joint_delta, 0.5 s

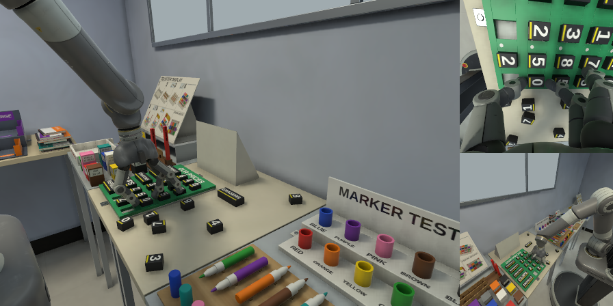R joints -60 25 -29 120 5 41 18, 454 263 892, 8 -1 -100, 99 -12 8, 35, tips 0 -31 176, 30 94 176, 0 28 178, -30 94 176. Torso joints 728. Base. Camera 152 -437 1253, 64 70 -32, 73 -68 -3

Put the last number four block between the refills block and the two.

R533459480519474518466512t500495500i500528484m500507500r500526485 B500500500
